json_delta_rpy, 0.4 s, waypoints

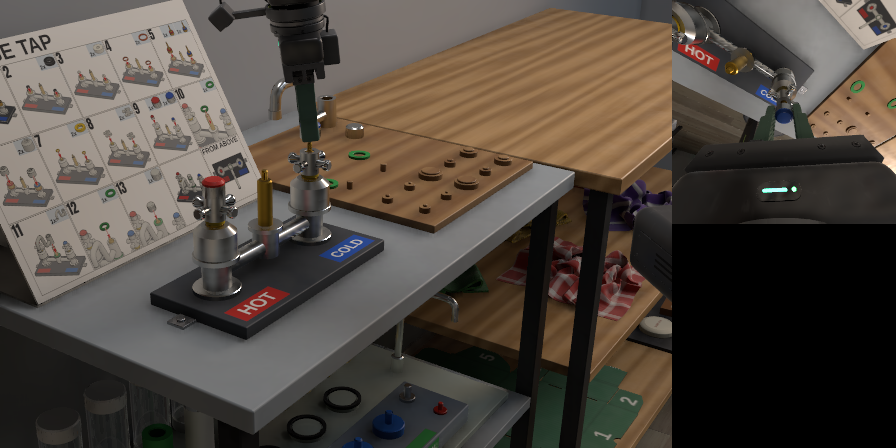R 229 543 163, -1 -11 -99, 99 -12 0, 24. Base. Camera -925 768 546, 89 -20 -40, -21 -98 1

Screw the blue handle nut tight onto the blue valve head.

{"arm": {"position": {"x": 0.3, "y": -0.4, "z": -13.9}, "rotation": {"roll": 0.5, "pitch": 0.2, "yaw": -1.0}, "grip": 0.00}, "base": {"forward": 0.0, "left": -0.1, "turn_left": 0.0}}
